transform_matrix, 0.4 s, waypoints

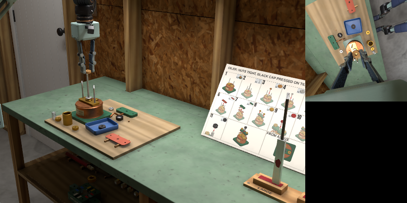R 537 70 245, -1 1 -100, -100 10 1, 27. Base. Camera -305 -1131 650, 66 66 -36, 70 -71 0
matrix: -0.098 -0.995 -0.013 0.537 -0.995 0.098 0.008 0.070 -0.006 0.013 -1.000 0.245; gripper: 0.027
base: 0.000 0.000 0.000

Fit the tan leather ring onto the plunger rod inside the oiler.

matrix: -0.008 -1.000 -0.004 0.556 -1.000 0.008 0.005 0.100 -0.005 0.004 -1.000 0.244; gripper: 0.000
